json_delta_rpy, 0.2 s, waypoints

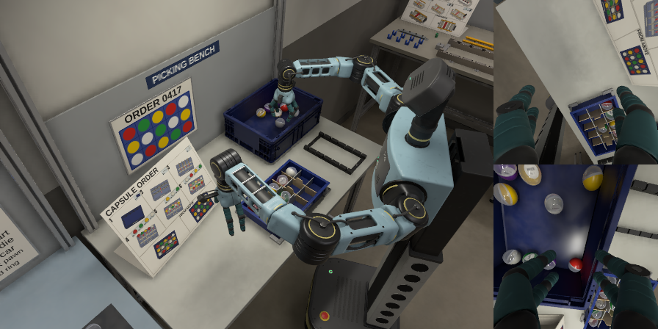R 507 -359 183, -1 1 -100, -97 24 1, 54, tips 19 -35 131, 19 35 131, -19 35 131, -19 -35 131. L 550 254 250, 0 0 -100, 64 -77 0, 112, tips 19 66 131, 19 -66 131, -19 -66 131, -19 66 131. Base. Camera 311 874 1160, 19 -66 -72, -96 -28 0

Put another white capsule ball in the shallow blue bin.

{"right": {"position": {"x": 26.4, "y": -94.9, "z": -58.6}, "rotation": {"roll": -0.5, "pitch": -0.6, "yaw": -9.4}, "grip": 0.49, "thumb": {"thumb_x": 0.0, "thumb_y": 0.4, "thumb_z": 0.0}, "index": {"index_x": 0.0, "index_y": 0.5, "index_z": 0.0}, "middle": {"middle_x": 0.0, "middle_y": -0.1, "middle_z": 0.1}, "ring": {"ring_x": 0.0, "ring_y": -0.3, "ring_z": 0.0}}, "left": {"position": {"x": 0.2, "y": 0.8, "z": -0.4}, "rotation": {"roll": 0.3, "pitch": 0.0, "yaw": -0.9}, "thumb": {"thumb_x": 0.0, "thumb_y": -0.1, "thumb_z": 0.0}, "index": {"index_x": 0.0, "index_y": -0.3, "index_z": -0.1}, "middle": {"middle_x": 0.0, "middle_y": 0.2, "middle_z": 0.3}, "ring": {"ring_x": 0.0, "ring_y": 0.2, "ring_z": 0.0}}, "base": {"forward": -0.2, "left": -0.3, "turn_left": 0.1}}
